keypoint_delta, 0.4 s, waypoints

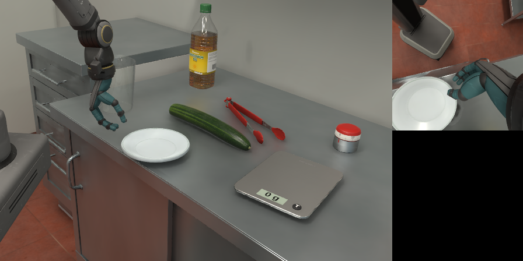R -171 451 949, 67 72 -19, -69 69 19, 22, tips 13 22 105, 18 57 105, 3 57 105. Camera 514, 2 44 90, 100 -5 0

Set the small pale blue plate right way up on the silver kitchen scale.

R515538497503497499497503501t500500500i500500499m500500500
